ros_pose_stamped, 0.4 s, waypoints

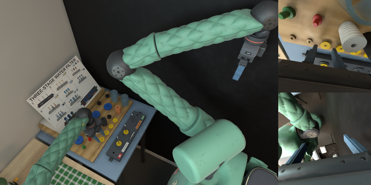R 102 -363 1523, 0 0 -100, 0 -100 0, 110. L 656 -51 932, -34 -2 -94, 6 -100 0, 42. Base. Camera 133 316 2059, 34 -54 -77, -86 -51 -2
right_pose: {position: {x: 0.1025, y: -0.3634, z: 1.5231}, orientation: {x: -1.000, y: 0.000, z: 0.001, w: 0.000}}
right_gripper: {position: 0.1100}
left_pose: {position: {x: 0.6563, y: -0.0514, z: 0.9315}, orientation: {x: 0.985, y: 0.028, z: -0.172, w: 0.007}}
left_gripper: {position: 0.0423}
base: {forward: 0.0000, left: 0.0000, turn_left: 0.000}

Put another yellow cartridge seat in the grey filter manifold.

right_pose: {position: {x: 0.1026, y: -0.3635, z: 1.5230}, orientation: {x: -1.000, y: 0.000, z: 0.001, w: 0.000}}
left_pose: {position: {x: 0.6557, y: -0.0524, z: 0.9112}, orientation: {x: 0.985, y: 0.028, z: -0.172, w: 0.007}}
